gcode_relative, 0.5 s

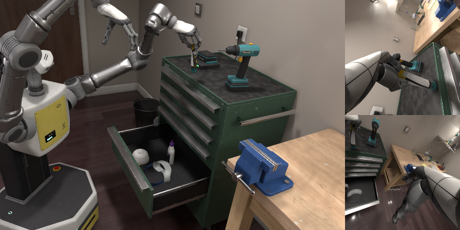R 488 1 856, 0 0 -100, 100 0 0, 104, tips 9 -10 133, 25 112 135, 7 113 135, -11 113 131. L 701 384 779, 40 41 -82, -91 28 -31, 6, tips 17 -38 134, 25 -60 136, 7 -62 135, -11 -54 131. Camera 972 -961 1163, -22 84 -49, 95 30 8

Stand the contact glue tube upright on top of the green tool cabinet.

T2 G91 G1 X40.4 Y88.9 Z0.0 A-0.1 B0.1 C1.5 S0.0
T2 M100 (ring) 0.4 -0.7 0.2
